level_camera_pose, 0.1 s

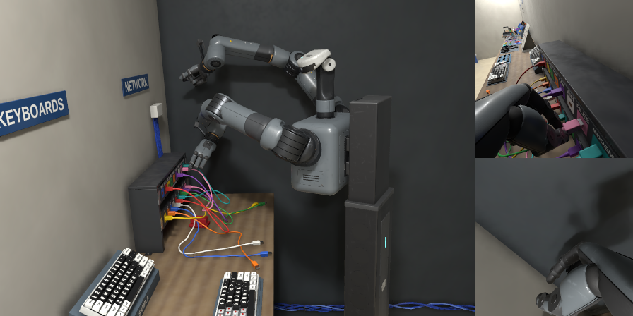R -235 115 1862, -90 42 16, 29 27 92, 9, tips 26 28 124, 25 64 125, 6 44 75, -13 40 67. L -215 474 1718, -48 87 5, 9 -1 100, 0, tips 25 -37 124, 24 -55 124, 6 -43 75, -13 -40 67. Base. Camera 674, -1 25 97, 100 5 0
R441529716410542516529527592009t500500500i500500500m500500500r500500500 L446619680452587505509499600000t500500500i500500500m500500500r500500500 B500500500

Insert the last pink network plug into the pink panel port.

R441529716410542516529527592010t499500500 L444619679451587505508499600000t501497499i500505498
